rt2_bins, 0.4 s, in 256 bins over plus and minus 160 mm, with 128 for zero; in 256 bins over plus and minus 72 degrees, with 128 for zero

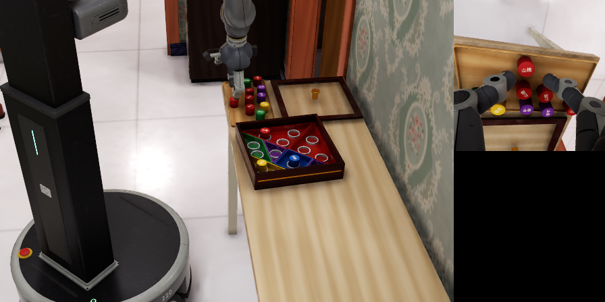R 437 -234 758, 9 11 -99, 64 76 14, 36, tips 0 -31 176, 30 124 157, 0 29 178, -30 122 159. Base. Camera -956 -1279 1814, 63 49 -60, 61 -79 0

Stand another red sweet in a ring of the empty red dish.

0 128 128 124 128 128 128 194 128 128 128 128 128 128 128 128 128 128 128 128 128 128 128
